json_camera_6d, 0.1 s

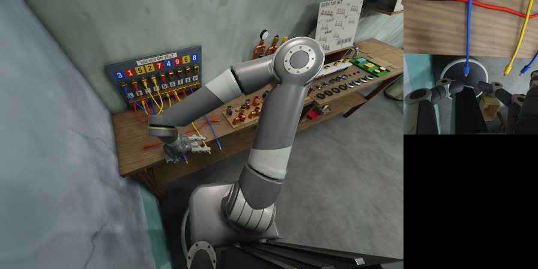R -81 106 711, 18 48 86, 88 -46 8, 27, tips 0 -26 158, 30 124 157, 0 24 160, -30 119 162. Base. Camera 691, 0 -56 -83
{"arm": {"position": [-0.081, 0.106, 0.711], "rotation": [-0.434, -0.745, 0.506, 0.883, -0.463, 0.076], "gripper": 0.027, "thumb": [0.000, -0.026, 0.158], "index": [0.030, 0.124, 0.157], "middle": [0.000, 0.024, 0.160], "ring": [-0.030, 0.119, 0.162]}, "base": [0.000, 0.000, 0.000]}

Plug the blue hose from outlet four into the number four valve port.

{"arm": {"position": [-0.081, 0.109, 0.715], "rotation": [-0.430, -0.749, 0.504, 0.887, -0.456, 0.078], "gripper": 0.027, "thumb": [0.000, -0.026, 0.158], "index": [0.030, 0.124, 0.157], "middle": [0.000, 0.024, 0.160], "ring": [-0.030, 0.124, 0.156]}, "base": [0.000, 0.000, 0.000]}
